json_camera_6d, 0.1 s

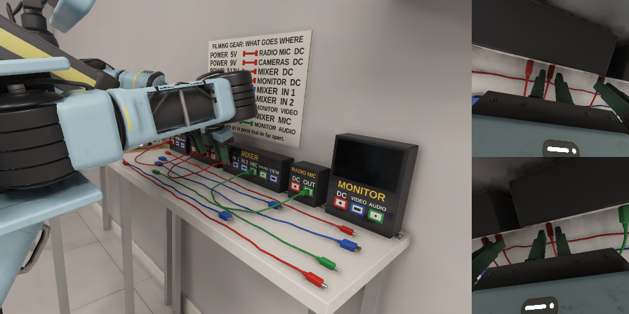R -45 5 981, 17 81 55, 64 33 -69, 20. L -130 -26 1071, 31 86 40, 67 10 -74, 20. Base. Camera 309, 5 -97 -25
{"right": {"position": [-0.045, 0.005, 0.981], "rotation": [0.746, -0.475, 0.466, 0.643, 0.333, -0.689], "gripper": 0.020}, "left": {"position": [-0.130, -0.026, 1.071], "rotation": [0.680, -0.492, 0.544, 0.667, 0.104, -0.738], "gripper": 0.020}, "base": [0.000, 0.000, 0.000]}

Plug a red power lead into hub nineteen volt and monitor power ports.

{"right": {"position": [-0.032, -0.014, 0.954], "rotation": [0.761, -0.470, 0.448, 0.623, 0.337, -0.706], "gripper": 0.020}, "left": {"position": [-0.137, -0.052, 1.067], "rotation": [0.657, -0.498, 0.566, 0.692, 0.100, -0.715], "gripper": 0.020}, "base": [0.000, 0.000, 0.000]}
